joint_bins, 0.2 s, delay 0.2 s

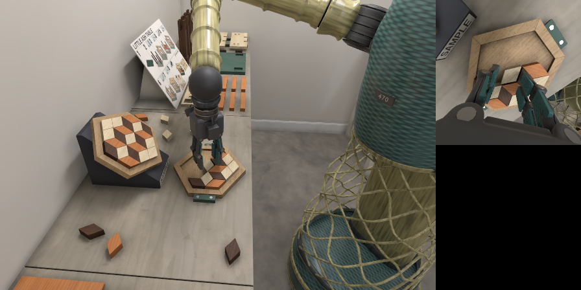R joints 111 42 57 116 97 67 -24, 657 -154 58, 0 0 -100, -100 -2 0, 45. Torso joints 601. Base. Camera 900 472 584, -33 -74 -58, -92 40 0

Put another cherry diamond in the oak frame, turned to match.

121 115 135 106 132 132 120 103 127 128 128 128
